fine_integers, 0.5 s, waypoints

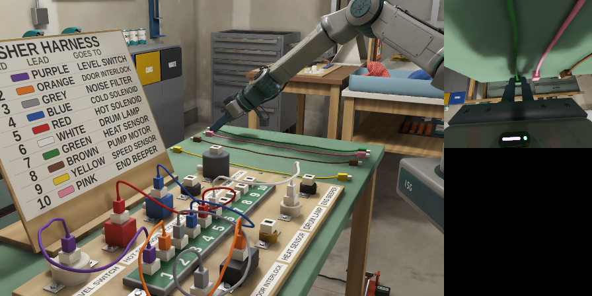R 556 -590 24, 64 -37 -67, 51 86 1, 13. Base. Camera 672 871 417, -9 -95 -30, -100 9 0
55614,-59019,2369,6120,22392,-2621,1284,0,0,0

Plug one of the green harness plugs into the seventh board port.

57425,-47693,18469,11300,23255,279,0,-5,0,-5
